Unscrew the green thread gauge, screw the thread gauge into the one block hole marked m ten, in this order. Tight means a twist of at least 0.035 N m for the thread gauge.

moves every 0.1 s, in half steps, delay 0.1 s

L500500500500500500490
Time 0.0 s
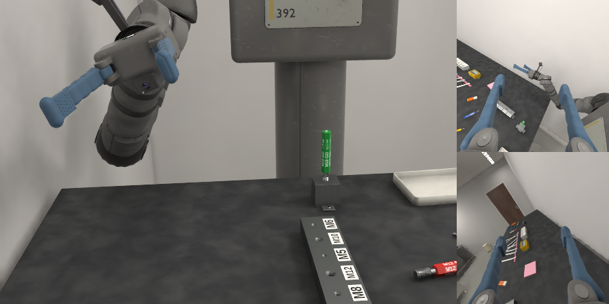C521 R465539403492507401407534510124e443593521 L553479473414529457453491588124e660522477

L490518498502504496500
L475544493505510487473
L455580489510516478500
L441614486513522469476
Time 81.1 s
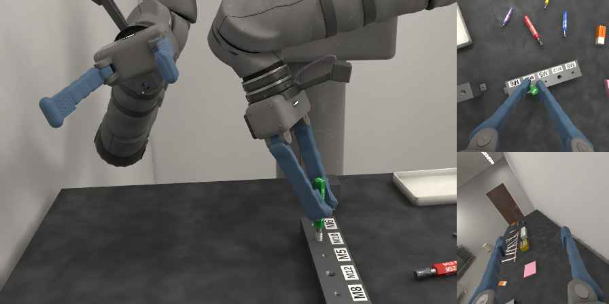C521 R465539403492507401407534510124e443593521 L527589430537591483459500409011e583511454

hold
L500498500
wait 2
L499498499500528500500
L497500497500560500500
L496500496500598500500
L495500494500626500500
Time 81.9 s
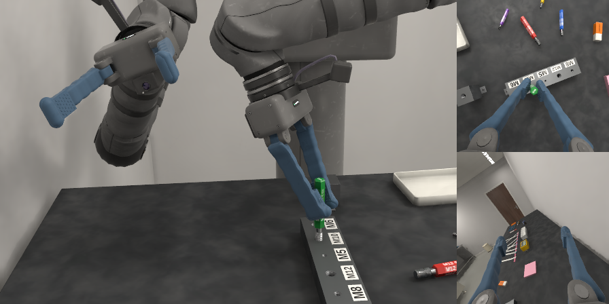C521 R465539403492507401407534510124e443593521 L527589430533591477444500417011e587510454

L493500495501644499500
L493500495500652497500
L493500498500654497500
L492500500499656499500
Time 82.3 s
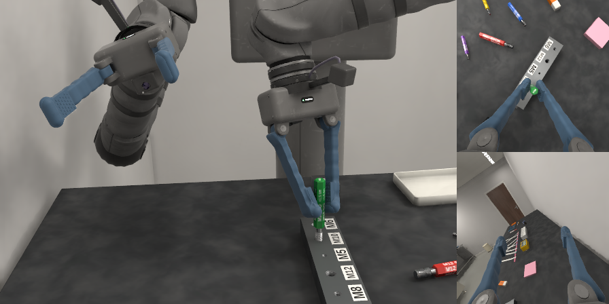C521 R465539403492507401407534510124e443593521 L526589429509591460403499477011e602507453

L491500502500656500500
L493500504500656500500
L494500505500650500500e597502523
L494500505497642500500e570490520
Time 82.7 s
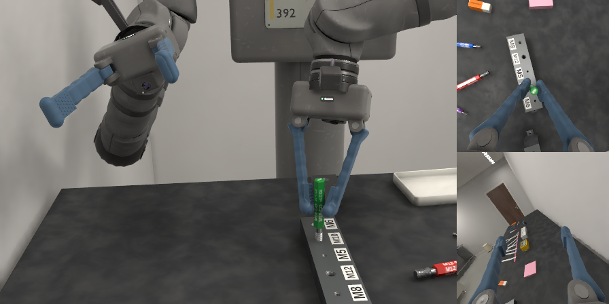C521 R465539403492507401407534510124e443593521 L524589430477592467417499555011e621508456

L495500507499634501500
L497500506499626501500
L498500507499622501500
L498500507499620501500
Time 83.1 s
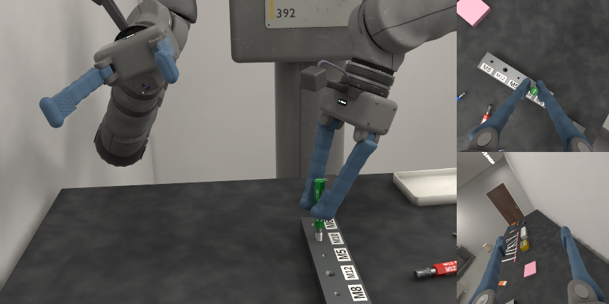C521 R465539403492507401407534510124e443593521 L524589431461592490473499596011e627507458

L501500507499620501500
L501500507499622501500
L503500506500628503500
L504500507500632503500
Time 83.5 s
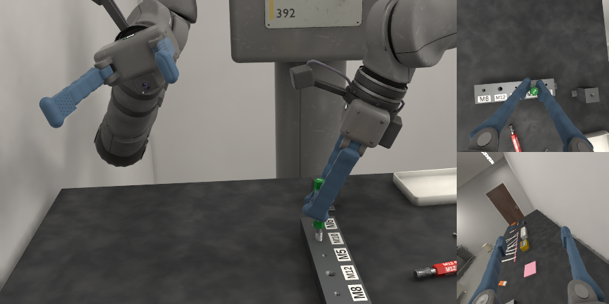C521 R465539403492507401407534510124e443593521 L524589432463592515536499593011e620510455

L505500506500640503500
L507500505500640503500
L506500503500626503500
L504500502500604503514
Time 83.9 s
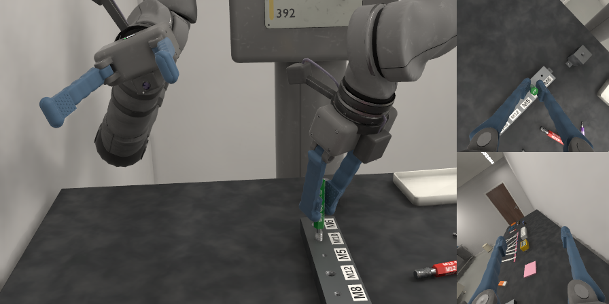C521 R465539403491507401407534510124e443593521 L524589433482591537589499546011e601509453

L503500500499568501500
L503500500499538501500
L500500500
hold
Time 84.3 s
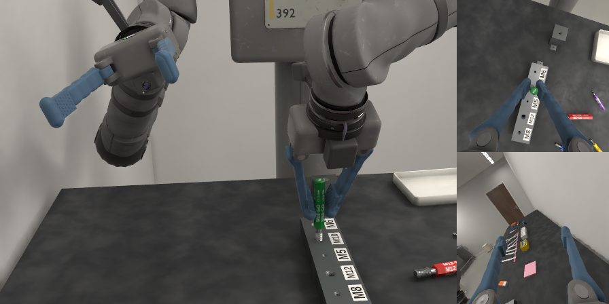C521 R465539403492507401407534510124e443593521 L525589433496591541599500510018e593507453

hold
L499500499500496500500
L499500499500472500500
L497500500500442500500
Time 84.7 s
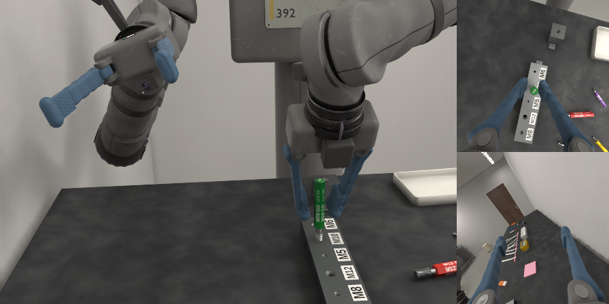C521 R465539403492507401407534510124e443593521 L525589433496591541600500510025e593507453

L496500498500406500500
L494500497500380500500
L493500495499366501500
L495498494500360503500e626504520
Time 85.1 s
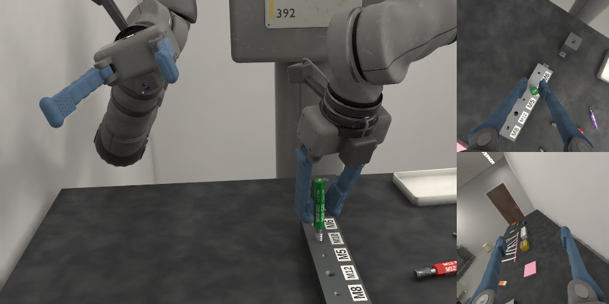C521 R465539403492507401407534510124e443593521 L524590432479592534584499554025e609510453

L496496496500364503500e609496522
L496496496501368504500e587488521
L496496496501374504500
L497496494501376504500e545486513
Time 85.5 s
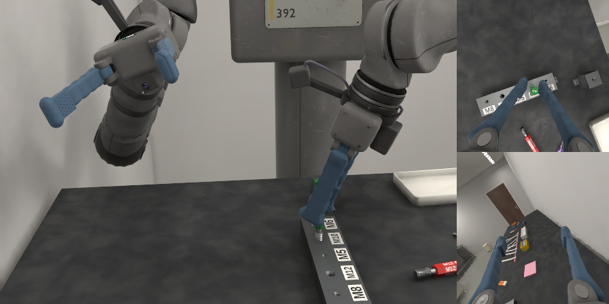C521 R465539403492507401407534510124e443593521 L524590431462592511529500596025e624508457

L499498496503378503500e524488508
L502498496501378501500e504490502
L502498496501374501500e482488495
L502498493499370501500
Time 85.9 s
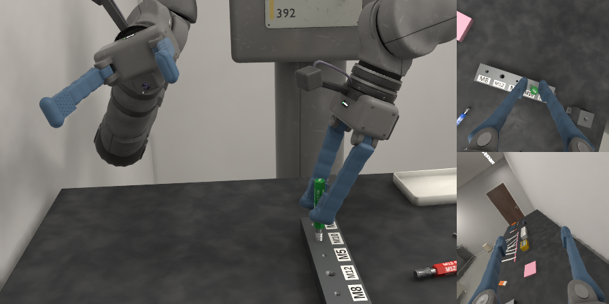C521 R465539403492507401407534510124e443593521 L524590431463592486466500594025e626507458

L502498493499362501500
L505500493499352501500
L506498495499346501500
L507498496497342500500
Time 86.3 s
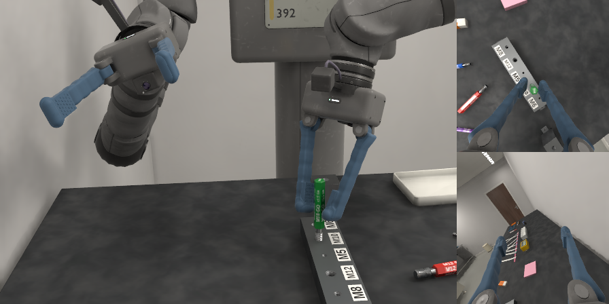C521 R465539403492507401407534510124e443593521 L525590430481592465412500548025e615506455

L507498499499342499500
L508500503499342499500
L508500506499342499500
L507500507499344499500
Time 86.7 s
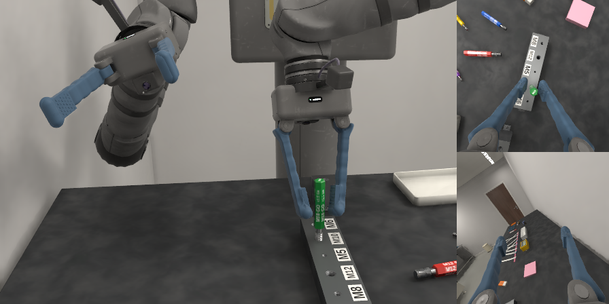C521 R465539403491507401407534510124e443593521 L526590429512592462405499468025e596507453

L505498509500364497500
L502500509500392497475
L501498507500430497500
hold
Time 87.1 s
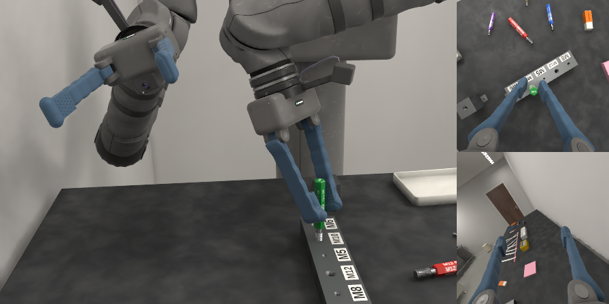C521 R465539403491507401407534510124e443593521 L527589430534592479449500414025e584509454

hold
hold
hold
L500500500500506500500
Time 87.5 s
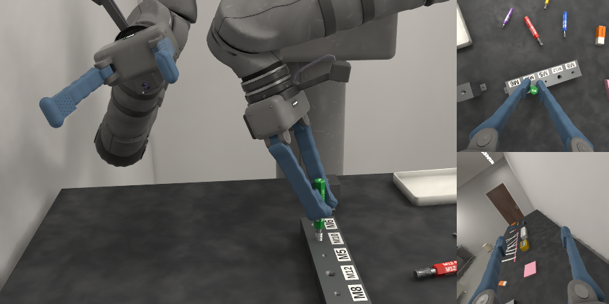C521 R465539403492507401407534510124e443593521 L527589430537591483458500409011e582510454

L499500499500528500500
L497500497500558500500
L497500494500596500500
L496502496500624500500
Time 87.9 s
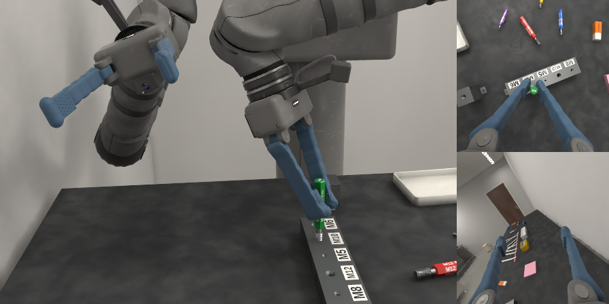C521 R465539403492507401407534510124e443593521 L526589430534591477444500417011e586508454

L495502494500642500500
L493502495501652499500
L492502497501654499500
L492502500501656499500
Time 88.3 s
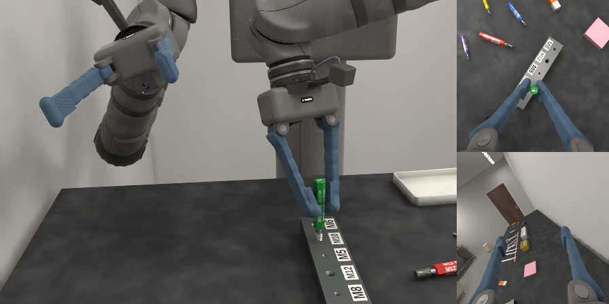C521 R465539403492507401407534510124e443593521 L526589429509591460403499477011e602505453

L491502502499656499500
L493502504499656499500e617502521
L493502504497648500500e594494523
L494500505499638501500e568488519
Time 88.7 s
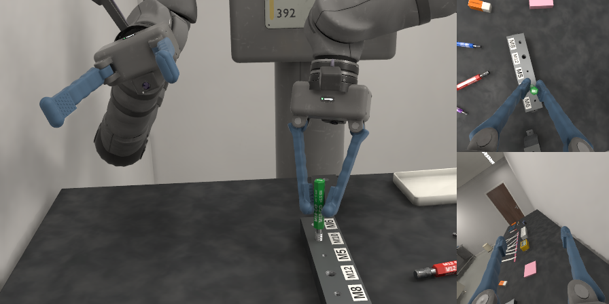C521 R465539403492507401407534510124e443593521 L524589430477592467417499555011e621506456

L495500507499630501500
L497500506499622501500
L498500507499618501500
L498500507499618501500
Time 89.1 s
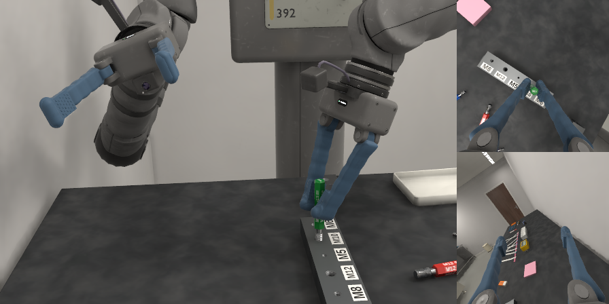C521 R465539403492507401407534510124e443593521 L524590431461592490472499596011e626505458

L500500506497618503500
L501500507497622503500
L503500506497626503500
L503500506499632501500
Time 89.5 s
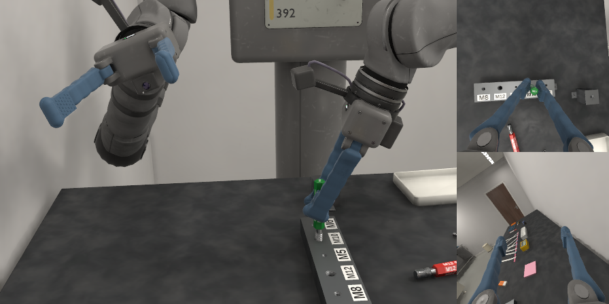C521 R465539403492507401407534510124e443593521 L524590432462591514533499594011e620509456

L505500506499638501500
L505500506499642501500
L506500503500630503500
L506500503501610501514
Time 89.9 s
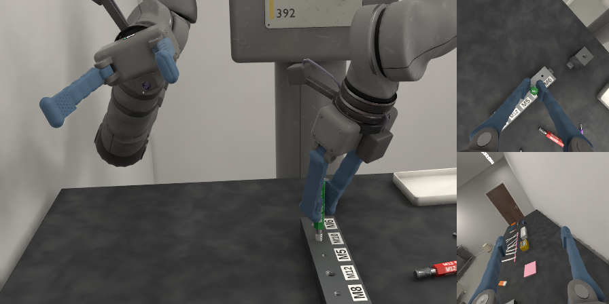C521 R465539403491507401407534510124e443593521 L524590432481591536587499549011e602508453

L504500502501574501500
L503500500500542500500
hold
L500500500
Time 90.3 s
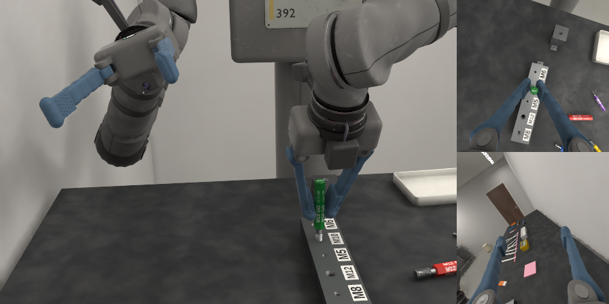C521 R465539403492507401407534510124e443593521 L525590433496591541599500511013e592507453

hold
hold
hold
L499500499499472501500
L496500498499442501500
